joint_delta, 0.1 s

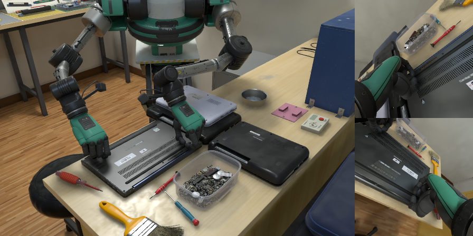R joints 61 37 -38 73 66 -65 -24, 661 -228 12, 0 0 -100, 77 64 0, 0, tips 18 34 105, 19 53 106, 7 45 63, -10 42 56, -22 42 51. L joints 77 7 -70 69 23 -97 90, 638 29 12, -1 0 -100, -78 -63 1, 0, tips 18 -34 105, 19 -52 106, 7 -45 62, -10 -43 56, -22 -42 51. Torso joints 162. Base. Camera 1417 -45 584, -86 5 -51, 7 100 -2

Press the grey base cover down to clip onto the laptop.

R498500498497499500498504t500498501i499504501m500500500r500500500l501499501 L499500500498501500499505t500504501i499496501m500500500r500500500l501501501 B500500500
